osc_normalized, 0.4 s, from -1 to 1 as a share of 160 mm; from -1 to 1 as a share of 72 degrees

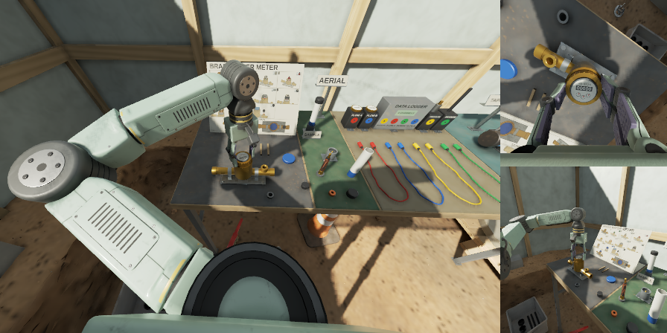R 626 46 114, 0 0 -100, -50 86 0, 57. Camera 233 4 520, 65 3 -76, 4 -100 0

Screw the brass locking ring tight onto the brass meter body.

[0.000, 0.004, -0.002, 0.000, 0.001, -0.652, 0.15]
